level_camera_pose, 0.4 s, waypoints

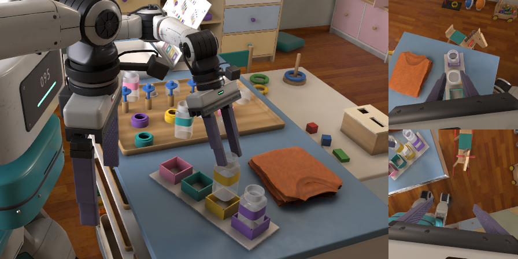R -118 437 546, 0 100 0, -6 0 -100, 128. L 110 595 869, 30 91 -28, -68 0 -74, 43. Base. Camera 760, 3 52 85, 100 -5 0
R470609386500600500494500400128 L528649467530591472432500426043 B500500500

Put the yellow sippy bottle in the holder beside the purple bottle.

L527655467530591472432500426033
